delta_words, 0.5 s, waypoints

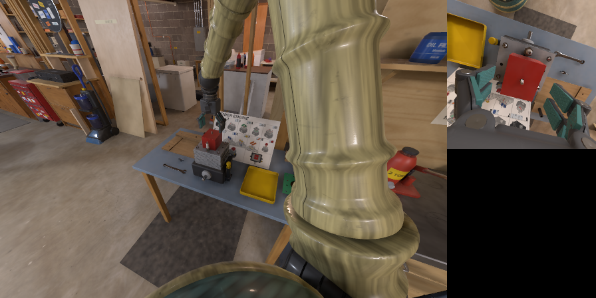R -59 377 661, 0 100 1, -92 0 38, 97. Base. Head -32 38. Camera 682, 0 61 79, 100 0 0

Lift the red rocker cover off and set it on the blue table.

R left 1 down 57 away 1 tipaway 0 close 25 B500500500 E501500
